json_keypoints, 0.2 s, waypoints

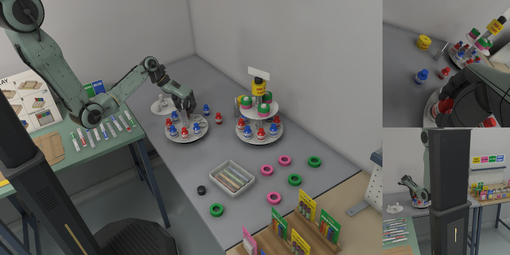R 560 -36 85, 0 0 -100, 49 -87 0, 23, tips 19 34 148, 32 76 150, 8 75 150, -13 51 67. Base. Camera -124 -989 893, 46 63 -62, 73 -67 -14
{"arm": {"points": [560.3, -36.2, 205.2, 549.1, -17.6, 85.2, 570.2, -54.8, 85.1], "thumb": [19.4, 33.5, 148.4], "index": [31.5, 75.8, 150.3], "middle": [7.6, 74.9, 149.9], "ring": [-13.4, 51.3, 67.0]}, "base": [0.0, 0.0, 0.000]}

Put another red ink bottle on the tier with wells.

{"arm": {"points": [560.4, -36.2, 200.0, 553.0, -24.1, 80.1, 566.7, -48.2, 80.0], "thumb": [21.4, 53.3, 142.5], "index": [28.9, 64.6, 146.2], "middle": [7.1, 65.4, 145.7], "ring": [-13.4, 50.4, 67.5]}}
